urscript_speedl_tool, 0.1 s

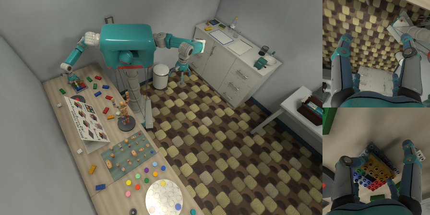R -786 1281 1080, 0 100 1, 76 -1 65, 57, tips 0 -33 121, 76 0 122, 0 37 122, -79 0 121. L 182 805 791, -1 100 0, -99 0 -11, 126, tips 0 73 123, 73 0 123, 0 -73 123, -73 0 123. Base. Camera 1321, 6 84 54, 100 -7 0

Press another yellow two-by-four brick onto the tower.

speedl(in_tool([0.000, -0.004, -0.041, 0.00, 0.00, 0.00]), a=5) # right
rq_move(171) # right
set_thumb([0.000, -0.118, 0.065]) # right
set_index([0.000, 0.000, 0.000]) # right
set_middle([0.000, 0.181, 0.118]) # right
set_ring([0.000, 0.000, 0.000]) # right
speedl(in_tool([0.000, 0.000, 0.000, 0.00, 0.00, 0.00]), a=5) # left
rq_move(0) # left
set_thumb([0.000, 0.000, 0.000]) # left
set_index([0.000, 0.000, 0.000]) # left
set_middle([0.000, 0.000, 0.000]) # left
set_ring([0.000, 0.000, 0.000]) # left
set_base([0.000, 0.000, 0.00])
